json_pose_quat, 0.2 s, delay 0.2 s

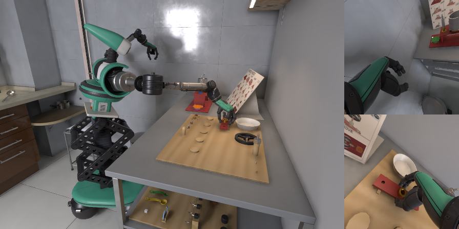R 581 -558 31, 0 0 -100, 67 -74 0, 35, tips 15 23 124, 23 72 125, 6 72 125, -10 40 62, -21 40 56. L 467 240 329, 6 0 -100, -100 0 -6, 28, tips 16 -25 124, 24 -68 126, 6 -68 125, -10 -40 66, -22 -39 59. Base. Camera -146 -1323 447, 42 84 -35, 89 -45 0
{"right": {"position": [0.581, -0.558, 0.031], "rotation": [0.000, -0.932, -0.362, 0.002], "gripper": 0.035, "thumb": [0.015, 0.023, 0.124], "index": [0.023, 0.072, 0.125], "middle": [0.006, 0.072, 0.125], "ring": [-0.010, 0.040, 0.062], "little": [-0.021, 0.040, 0.056]}, "left": {"position": [0.467, 0.240, 0.329], "rotation": [0.022, -0.707, 0.706, -0.019], "gripper": 0.028, "thumb": [0.016, -0.025, 0.124], "index": [0.024, -0.068, 0.126], "middle": [0.006, -0.068, 0.125], "ring": [-0.010, -0.040, 0.066], "little": [-0.022, -0.039, 0.059]}, "base": [0.000, 0.000, 0.000]}

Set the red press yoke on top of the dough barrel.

{"right": {"position": [0.581, -0.558, 0.037], "gripper": 0.020, "thumb": [0.016, 0.042, 0.119], "index": [0.022, 0.063, 0.123], "middle": [0.006, 0.062, 0.122], "ring": [-0.010, 0.041, 0.058], "little": [-0.021, 0.041, 0.053]}, "left": {"position": [0.468, 0.240, 0.329], "index": [0.024, -0.069, 0.126], "little": [-0.022, -0.039, 0.060]}}
